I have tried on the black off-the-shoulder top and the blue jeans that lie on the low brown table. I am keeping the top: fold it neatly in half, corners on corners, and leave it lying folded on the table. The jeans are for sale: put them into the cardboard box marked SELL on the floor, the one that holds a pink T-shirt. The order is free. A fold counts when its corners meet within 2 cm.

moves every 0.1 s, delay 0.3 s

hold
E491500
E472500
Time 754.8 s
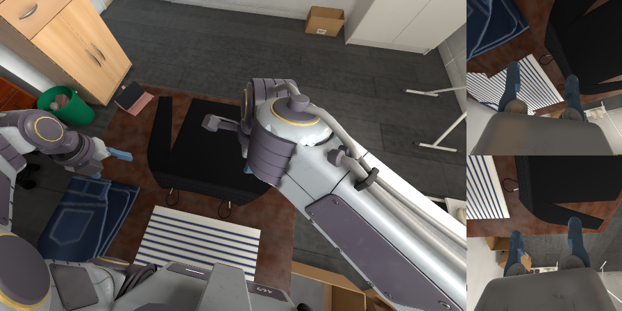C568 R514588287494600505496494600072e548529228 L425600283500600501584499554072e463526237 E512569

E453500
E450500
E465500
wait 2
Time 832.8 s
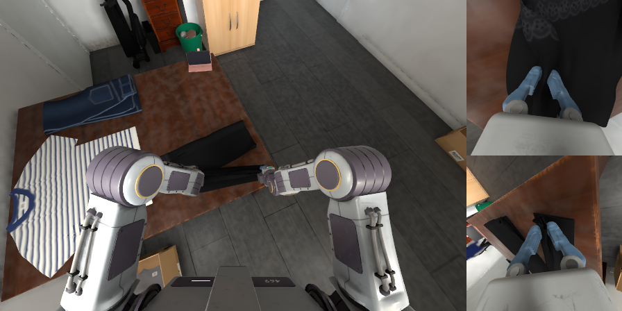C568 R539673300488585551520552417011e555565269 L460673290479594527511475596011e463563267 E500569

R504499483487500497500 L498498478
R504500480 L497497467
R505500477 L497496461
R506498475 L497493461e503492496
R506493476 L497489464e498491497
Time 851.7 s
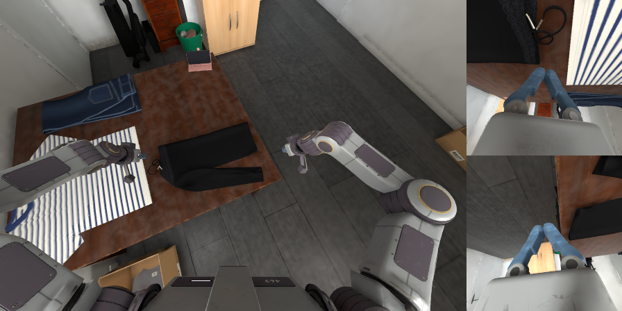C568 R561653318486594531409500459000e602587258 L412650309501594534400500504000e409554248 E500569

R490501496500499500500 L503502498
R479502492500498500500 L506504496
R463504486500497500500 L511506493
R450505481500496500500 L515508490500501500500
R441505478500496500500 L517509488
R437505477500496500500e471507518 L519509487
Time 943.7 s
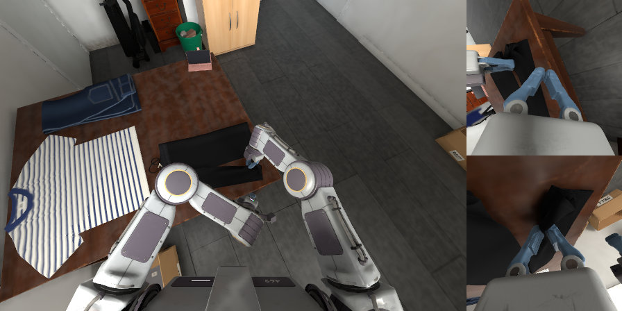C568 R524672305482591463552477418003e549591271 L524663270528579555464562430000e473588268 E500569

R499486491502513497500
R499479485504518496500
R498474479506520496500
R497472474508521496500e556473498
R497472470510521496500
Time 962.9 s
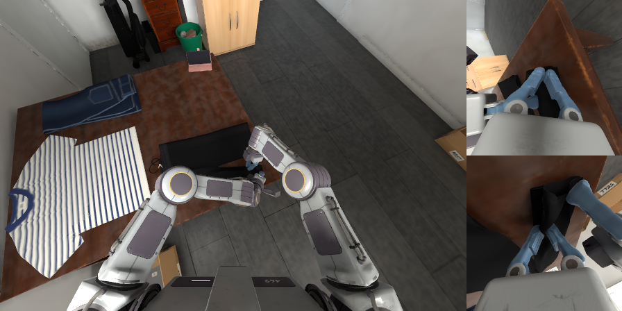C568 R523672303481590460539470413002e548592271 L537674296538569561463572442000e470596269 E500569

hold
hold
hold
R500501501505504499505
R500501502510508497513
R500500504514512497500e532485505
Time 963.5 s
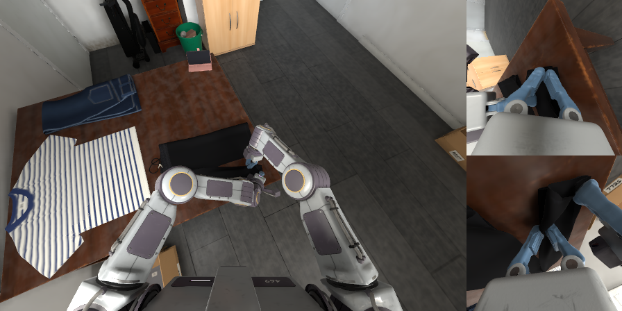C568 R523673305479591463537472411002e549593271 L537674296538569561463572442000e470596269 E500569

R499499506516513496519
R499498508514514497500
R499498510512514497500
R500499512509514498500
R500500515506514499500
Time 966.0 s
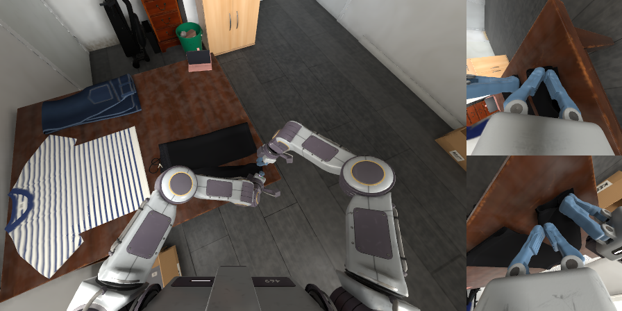C568 R534666307468594486500485401000e578585270 L537673296538569561463572442000e470595269 E500569

R500512503
R500507508
R500503511
R500501514
R500501515
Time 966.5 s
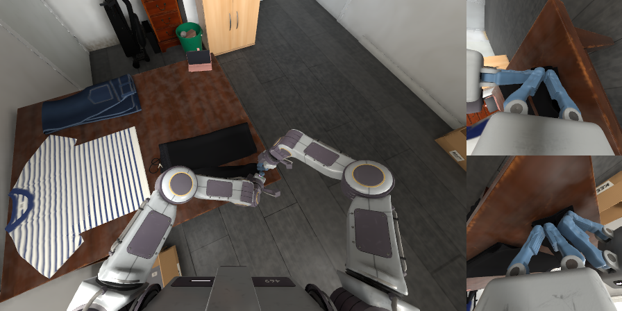C568 R535674304466593487500486401000e581590269 L537674296538569561463572442000e470596269 E500569

R500500516
R500499515
R500495514
R501488512
R502479510
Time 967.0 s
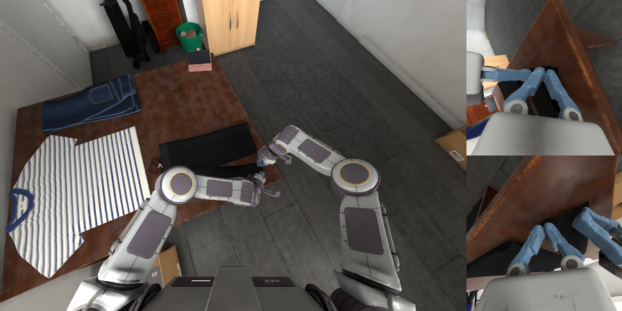C568 R535674309466593486500486401000e576591271 L537674296538569561463572442000e470596269 E500569

R504468506
R504463503
R504471501
R502483500
hold
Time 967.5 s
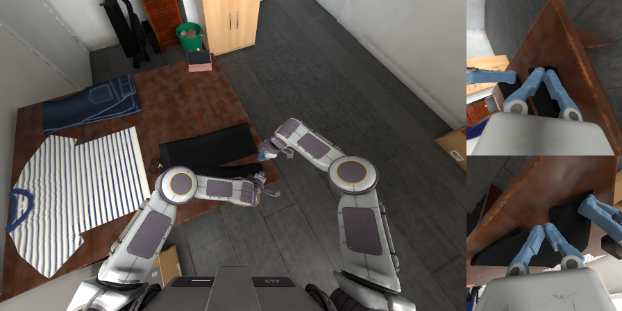C568 R536667313466593487500486401000e573588271 L537674296538569561463572442000e470596269 E500569

hold
hold
hold
R500497500500502500500 L499495499
R500494500500504499500 L498486498
R501488500500508498500 L494473496500500501500
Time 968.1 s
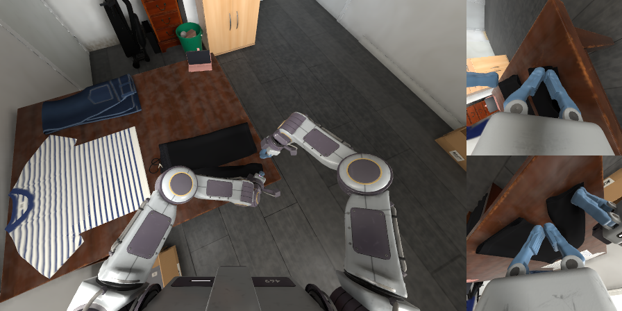C568 R537661314466593487500486401000e575583271 L537674296538569561463572442000e470596269 E500569

R502484499501511497500 L488461495500502503500
R505480498501514496500e517490494 L476454493500505507500
R508478497501515496500e520491493 L463452492501507511500
R512478495501516496500 L449459491501509514500
R515479493501516496500 L439467491501510516500
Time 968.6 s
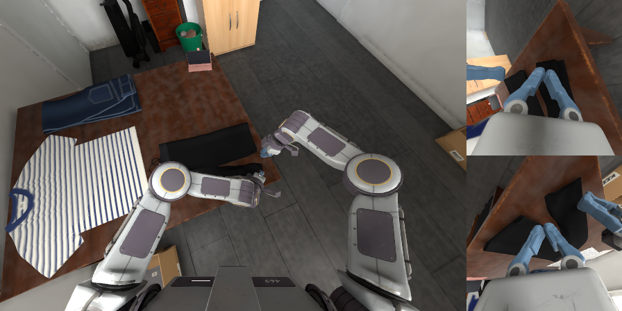C568 R537657313467594490491487401000e577581270 L535665295538570561461572442000e468591270 E500569

R518482491501516497500 L433474491500510516500
R521485489501516497500 L430478491500511516500
R523489488501517497500 L428480491500511515500e440471489
R524491488501517497500 L428481492499511515500e435474483
R524493488501517498500 L427482494499511515500e431480477
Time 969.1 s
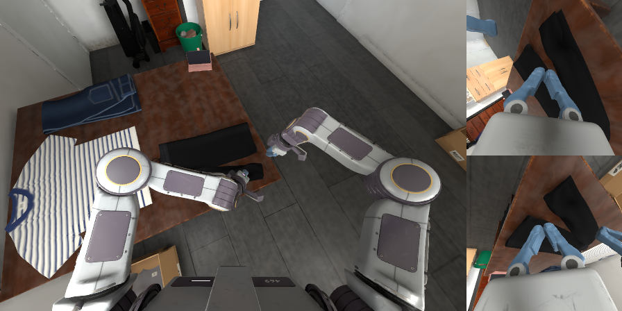C568 R542649311471596499469490406000e586577267 L514650291532576557442563449000e453575272 E500569

R524494488502516498500 L427485497499511515500e428485470
R525495488502516498500 L427490501498512515500e428494464
R525495487502516498500 L427495506498512515500
R525495487502516499500 L427499511498512514500
R525495487502516499500 L427502515498512514500
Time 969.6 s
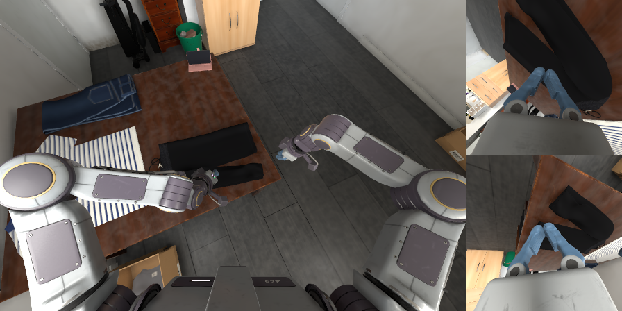C568 R552645306475597508447493415000e598575260 L485643289525581552423550459000e427565265 E500569

R525495488502517499500 L428505518497513513500
R525495488502517499500 L428506519497513513500
R526495488503517500500 L428506520497513513500
R526495487503516500500 L428506520497513513500
R525495487503516500500 L428506520497513513500e484512478
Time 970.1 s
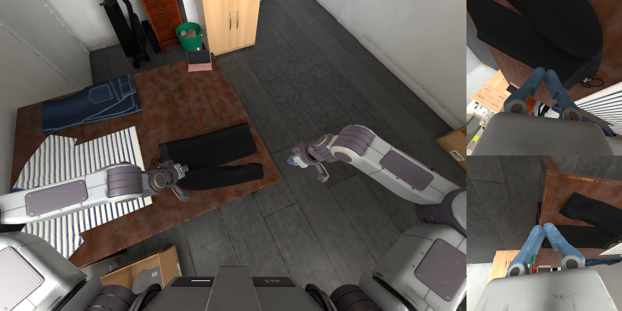C568 R562643301479597516429497429000e607575252 L456642294517587546409532473000e402567248 E500569

R525495488503516500500 L429506519497513513500
R522495489503516501500 L435505518497513512500
R520496490503516501500 L443505515496513512500
R516497493503516501500 L456504512496513512500
R511498495503516501500 L468502509496512512500
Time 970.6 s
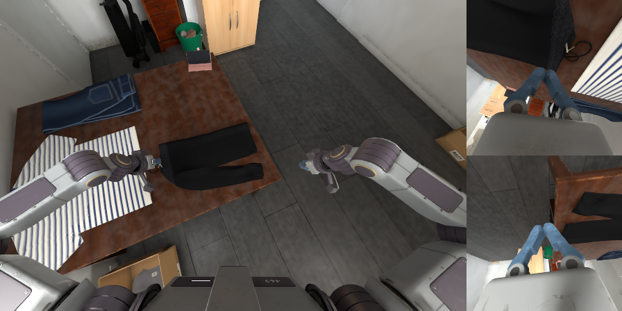C568 R572641296484596525415500447000e615576242 L428645302510591540402516490000e393572237 E500569

R507499498503512501500 L481501506497509509500
hold
L496500501
hold
hold
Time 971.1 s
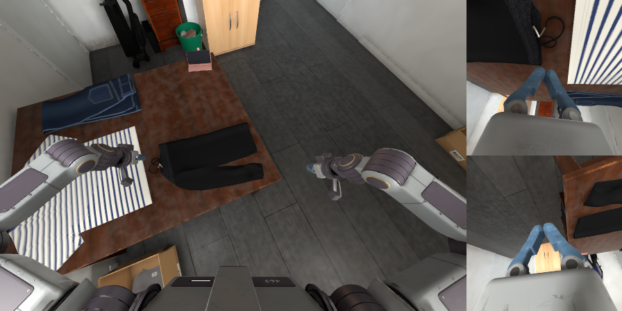C568 R577640294488594532406500465000e619577235 L413646306503594534400502506000e393571237 E500569

hold
L503502497503513502500
L506505494505525505500
L510509490507535507500
L513511487508539508500
L515513485509540508500
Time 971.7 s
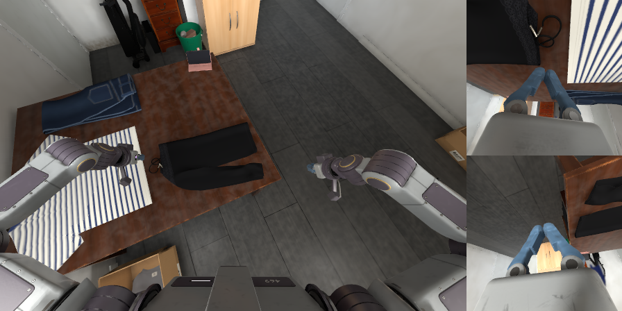C568 R578640294488594532406500467000e620577235 L413646306503594534400500509000e393571238 E500569

L516513484510540509500
L516513484511540509500
L516513484512540510500
L516514484513539511500
L515515485513539511500
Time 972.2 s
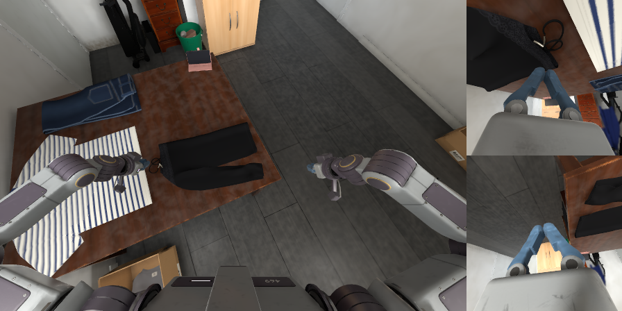C568 R578640294488594532406500467000e620577235 L418650301512591540418486556000e389575231 E500569

L515517486514538512500
L514518488515538512500
L513520490516537512500
L511521493517536512500
L508518496515529510500
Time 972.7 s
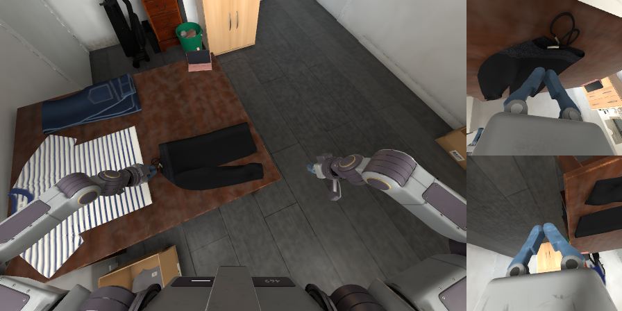C568 R578640294488594532406500467000e620577235 L424656295523586546462464585000e386580224 E500569

L505515498512523509500
L507513500509518506500e503497511
L504511500508515506500e509481525
R500500500 L502510500508514506500e516468538
L499511501511518508500e533457562
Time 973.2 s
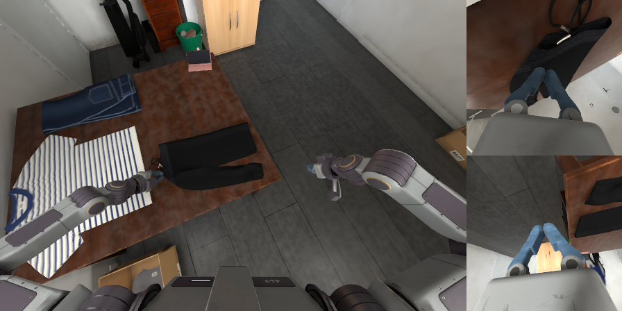C568 R578640294488594532406500467000e620577235 L428664293532580551508444583000e386584222 E500569

L497513501514522511500e557462585
L499511502513521509500e560479580
L502507502e547496556
L504504502505507502500e526504529
Le511504512
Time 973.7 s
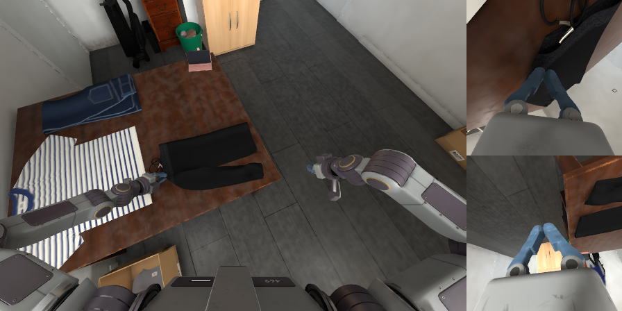C568 R578640294489594532406500467000e620577235 L429669293536577553532437570000e394573240 E500569

hold
L500501500
hold
hold
L500503500500500499500
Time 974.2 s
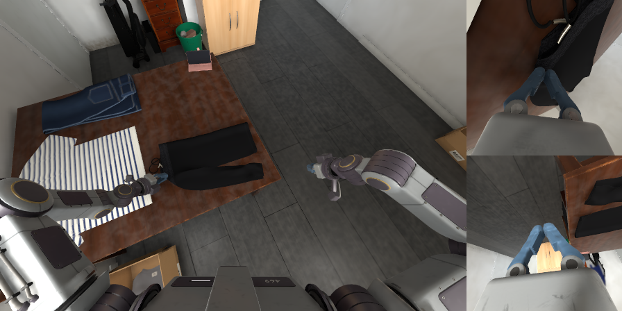C568 R578640294489594532406500467000e620577235 L430671293539575554544433560000e406572255 E500569

L500506500e504508506
L500507500e507507508
L501507500e508507509
hold
L500503500
hold
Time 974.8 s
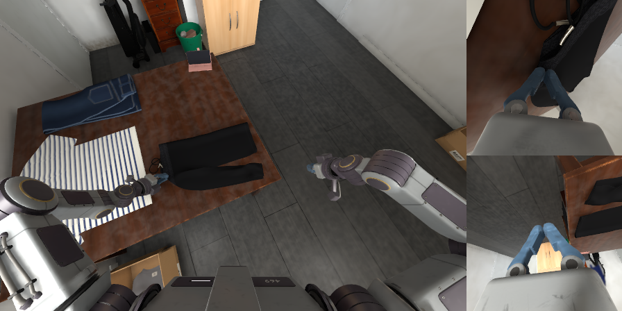C568 R578640294488594532406500467000e620577235 L430673293539574554544433560000e407573256 E500569

hold
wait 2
L499500500499500500500
L498500501e505501504
L496500503e508500506
L495500504e509501507
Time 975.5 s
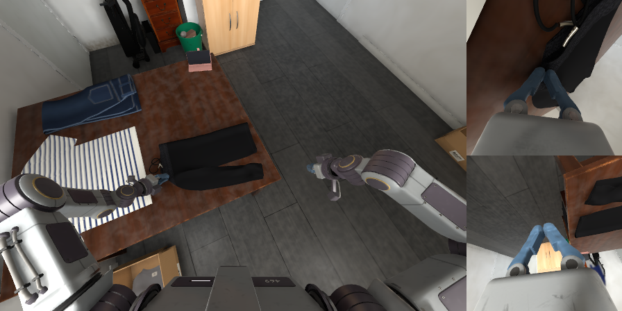C568 R578640294488594532406500467000e620577235 L430674293539574554543433560000e408575257 E500569

L494500505
L494500505
L494500505
L495500504
L496500504
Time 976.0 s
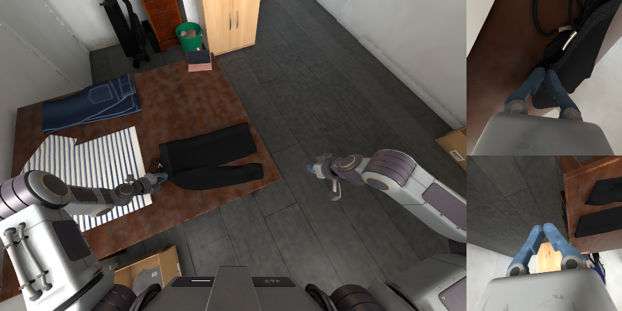C568 R578640294488594532406500467000e619577235 L428674294539575554543433561000e411575259 E500569

L497500503
hold
hold
hold
hold
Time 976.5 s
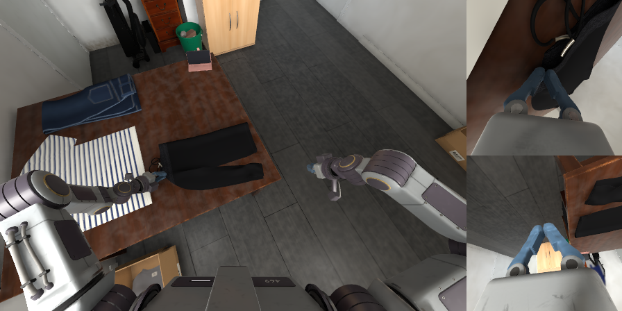C568 R578640294488594532406500467000e620577235 L426674296540574554543433561000e411575259 E500569

hold
L499497500
L499494499499500500500
L499489498491495497500
L499487498482489494510
L499485499475484492509
L499485501472481492516
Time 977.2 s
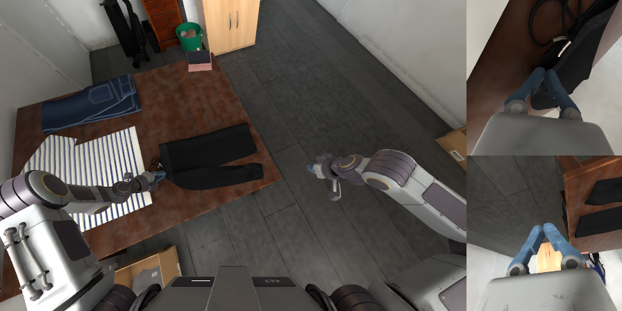C568 R578640294488594532406500467000e620577235 L426673296539575553543434561000e411574259 E500569

L500487505470479493500
L500491509470478494516
L501495512470477496500
L502499514470476497513
L502501513471476499500
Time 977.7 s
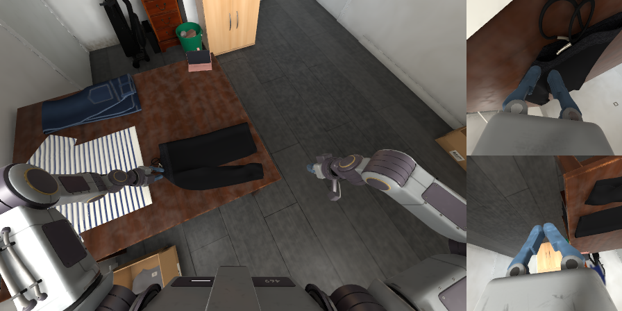C568 R578640294488594532406500467000e620577235 L426667296538586535520456587016e415565259 E500569

L501502511471476501513
L501502508472475502500
L501501505473476504500
L500501502481482503500
L500500501
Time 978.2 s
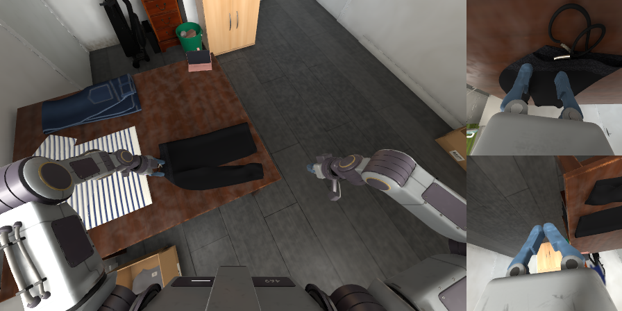C568 R578640294489594532406500467000e620577235 L426667301533594510488494599041e421565262 E500569

hold
hold
hold
hold
hold
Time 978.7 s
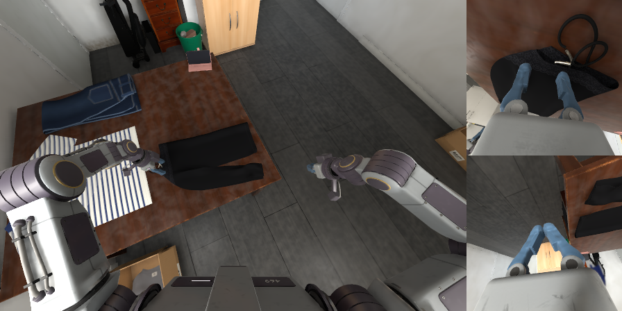C568 R578640294488594532406500467000e620577235 L426667302530595496469513594041e423568264 E500569

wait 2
L501507499503501504491
L502513498506501508489
L501516497
L501515498504500505500
L499511499
L499508500501500501500
L500505500
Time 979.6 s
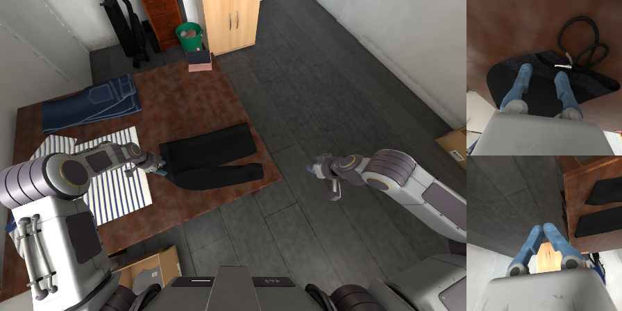C568 R578640294488594532406500467000e619577235 L427670302525597500470508595033e425567265 E500569

L500503500500500500494
hold
L499502500500500500490
L499502501500500500490
L499502501499500500490
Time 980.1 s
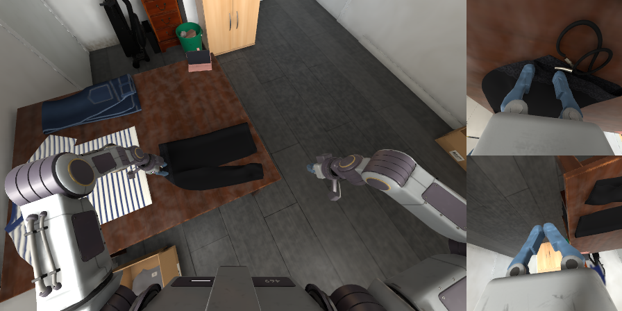C568 R578640294488594532406500467000e620577235 L427673301523597502470505595030e426569266 E500569

L499501500499500500490
L499501500499500500492
L499501501500500500496
hold
L499501502
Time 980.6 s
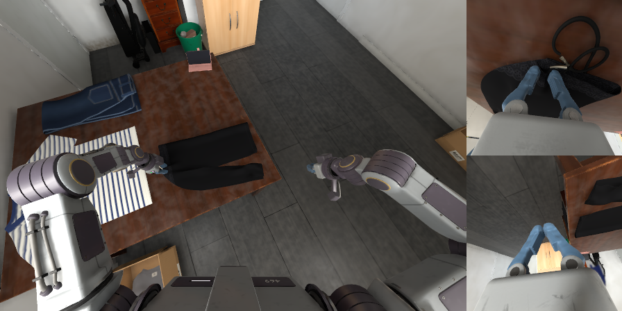C568 R578640294488594532406500467000e620577235 L426674302523597502470505595011e426570266 E500569

hold
hold
hold
hold
hold
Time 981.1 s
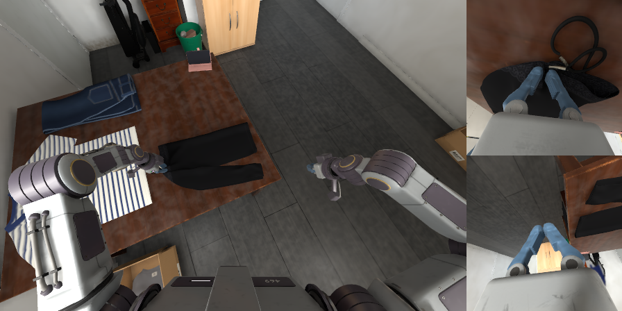C568 R578640294488594532406500467000e619577235 L426674303523597502470505595005e426570266 E500569

L499498500
L499495500
L499491499
L500489498500500500495
L500489498
L500490498
L500493498
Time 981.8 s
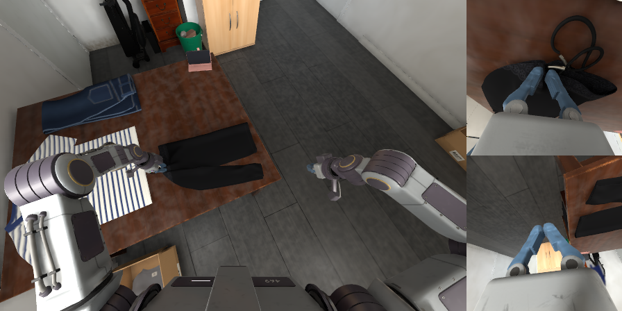C568 R578640294488594532406500467000e620577235 L426672302523597502470505595004e426569266 E500569

hold
hold
hold
hold
hold
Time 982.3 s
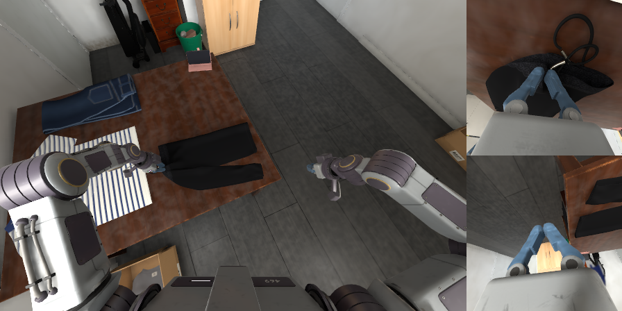C568 R578640294488594532406500467000e620577235 L426669302523597502470505595002e426566265 E500569

hold
hold
hold
hold
hold
hold
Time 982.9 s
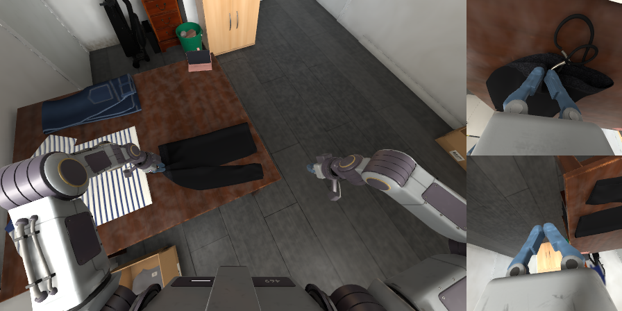C568 R578640294488594532406500467000e620577235 L426669302523597502470505595002e426566265 E500569

hold
hold
hold
hold
hold
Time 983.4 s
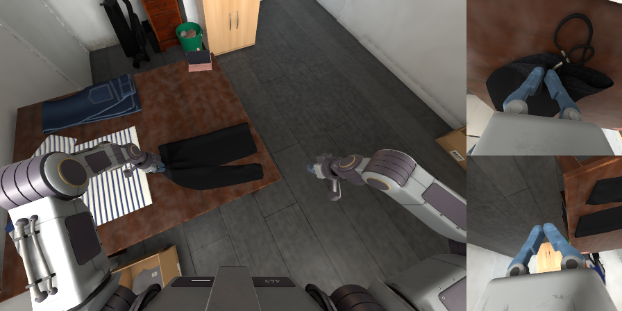C568 R578640294488594532406500467000e620577235 L426669302523597502470506595002e426566265 E500569

hold
hold
hold
hold
hold
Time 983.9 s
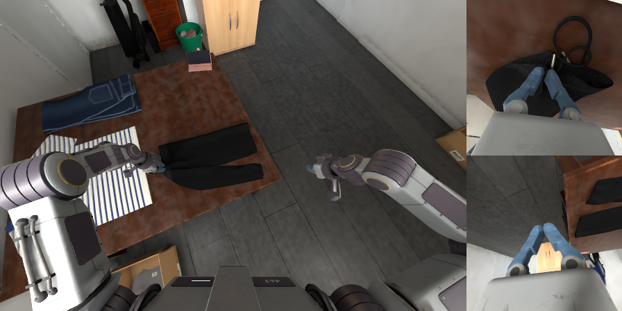C568 R578640294488594532406500467000e620577235 L426669302523597502470505595002e426566265 E500569

hold
hold
hold
hold
hold
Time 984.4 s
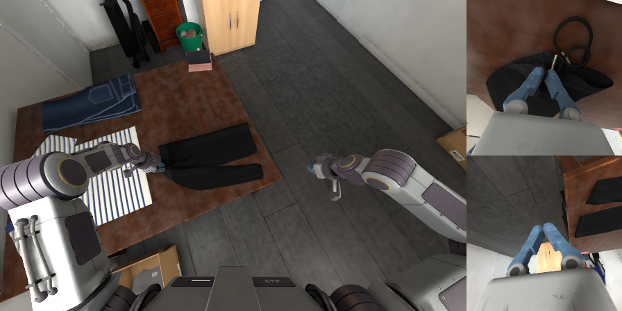C568 R578640294488594532406500467000e620577235 L426669302523597502470506595002e426566265 E500569

hold
hold
hold
hold
hold
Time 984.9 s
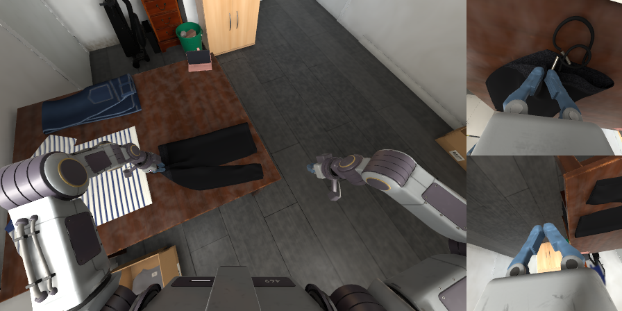C568 R578640294488594532406500467000e620577235 L426669302523597502470506595002e426566265 E500569

hold
hold
hold
hold
hold
